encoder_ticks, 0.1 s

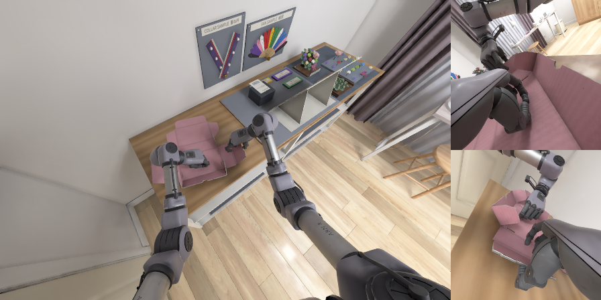R joints 32 7 81 52 -100 -68, 567 -188 817, 3 14 -99, 16 98 14, 24, tips 16 20 108, 23 73 110, 5 43 75, -11 40 66, -27 37 60. L joints 33 -15 69 37 -96 -79, 549 -6 780, 0 -22 -98, 4 98 -22, 0, tips 16 -42 105, 21 -52 109, 5 -44 68, -12 -41 60, -27 -39 55. Torso joints 554. Base. Camera 223 -20 1490, 47 -15 -87, -32 -95 0
2411,2130,2971,2640,907,1274,24,16,20,108,23,73,110,5,43,75,-11,40,66,-27,37,60,2423,1877,2835,2467,961,1154,0,16,-42,105,21,-52,109,5,-44,68,-12,-41,60,-27,-39,55,554,0,0,2048

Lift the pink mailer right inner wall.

2414,2119,3014,2659,888,1319,23,16,20,108,24,72,109,5,43,74,-11,40,66,-27,37,60,2420,1886,2807,2492,977,1137,0,15,-40,107,21,-50,108,5,-44,68,-11,-41,61,-27,-39,55,553,0,0,2048
